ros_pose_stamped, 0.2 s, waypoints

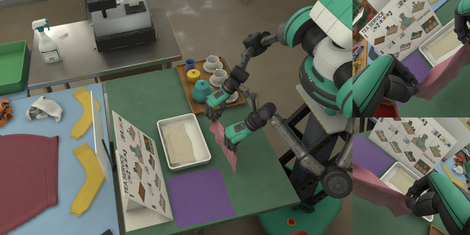R 445 -105 175, 6 9 -99, 99 10 6, 0, tips 16 44 122, 22 57 125, 4 56 124, -13 52 122, -28 55 109. L 431 68 202, 1 -6 -100, -99 10 -2, 0, tips 15 -33 124, 20 -48 125, 4 -47 125, -13 -47 122, -27 -49 110. Base. Camera 759 861 1282, -10 -67 -73, -97 22 -7
right_pose: {position: {x: 0.4453, y: -0.1047, z: 0.1745}, orientation: {x: -0.667, y: -0.743, z: -0.051, w: 0.009}}
right_gripper: {position: 0.0000}
right_thumb: {thumb_x: 0.0158, thumb_y: 0.0442, thumb_z: 0.1217}
right_index: {index_x: 0.0216, index_y: 0.0568, index_z: 0.1248}
right_middle: {middle_x: 0.0043, middle_y: 0.0557, middle_z: 0.1238}
right_ring: {ring_x: -0.0127, ring_y: 0.0519, ring_z: 0.1217}
right_little: {little_x: -0.0276, little_y: 0.0547, little_z: 0.1092}
left_pose: {position: {x: 0.4308, y: 0.0682, z: 0.2019}, orientation: {x: 0.671, y: -0.741, z: 0.028, w: 0.018}}
left_gripper: {position: 0.0000}
left_thumb: {thumb_x: 0.0153, thumb_y: -0.0333, thumb_z: 0.1239}
left_index: {index_x: 0.0203, index_y: -0.0476, index_z: 0.1246}
left_middle: {middle_x: 0.0036, middle_y: -0.0470, middle_z: 0.1248}
left_ring: {ring_x: -0.0126, ring_y: -0.0473, ring_z: 0.1216}
left_little: {little_x: -0.0273, little_y: -0.0487, little_z: 0.1097}
base: {forward: 0.0000, left: 0.0000, turn_left: 0.000}

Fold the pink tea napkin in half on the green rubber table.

right_pose: {position: {x: 0.4484, y: -0.1198, z: 0.1752}, orientation: {x: -0.667, y: -0.743, z: -0.050, w: 0.009}}
right_gripper: {position: 0.0003}
right_thumb: {thumb_x: 0.0168, thumb_y: 0.0528, thumb_z: 0.1184}
right_index: {index_x: 0.0205, index_y: 0.0491, index_z: 0.1219}
right_middle: {middle_x: 0.0047, middle_y: 0.0538, middle_z: 0.1233}
right_ring: {ring_x: -0.0127, ring_y: 0.0518, ring_z: 0.1217}
right_little: {little_x: -0.0275, little_y: 0.0551, little_z: 0.1092}
left_pose: {position: {x: 0.4349, y: 0.0521, z: 0.2016}, orientation: {x: 0.674, y: -0.738, z: 0.028, w: 0.018}}
left_thumb: {thumb_x: 0.0170, thumb_y: -0.0507, thumb_z: 0.1180}
left_index: {index_x: 0.0198, index_y: -0.0371, index_z: 0.1204}
left_middle: {middle_x: 0.0045, middle_y: -0.0432, middle_z: 0.1221}
left_ring: {ring_x: -0.0126, ring_y: -0.0480, ring_z: 0.1216}
left_little: {little_x: -0.0271, little_y: -0.0496, little_z: 0.1097}
